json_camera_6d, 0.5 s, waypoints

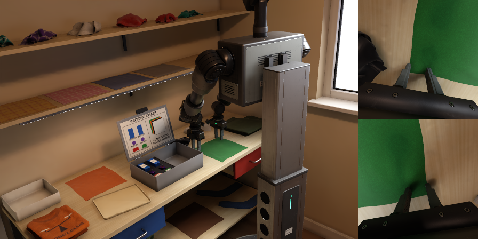R 263 118 2265, 7 93 36, -68 -23 70, 35. L 107 180 2137, 7 93 36, 67 22 -70, 36. Base. Camera 1746, -7 -93 -36
{"right": {"position": [0.263, 0.118, 2.265], "rotation": [-0.735, 0.293, -0.612, -0.675, -0.225, 0.703], "gripper": 0.035}, "left": {"position": [0.107, 0.180, 2.137], "rotation": [0.735, -0.294, 0.611, 0.675, 0.225, -0.703], "gripper": 0.036}, "base": [0.000, 0.000, 0.000]}

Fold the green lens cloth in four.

{"right": {"position": [0.263, 0.119, 2.266], "rotation": [-0.735, 0.293, -0.611, -0.674, -0.226, 0.703], "gripper": 0.028}, "left": {"position": [0.107, 0.182, 2.138], "rotation": [0.735, -0.294, 0.611, 0.675, 0.225, -0.703], "gripper": 0.029}, "base": [0.000, 0.000, 0.000]}
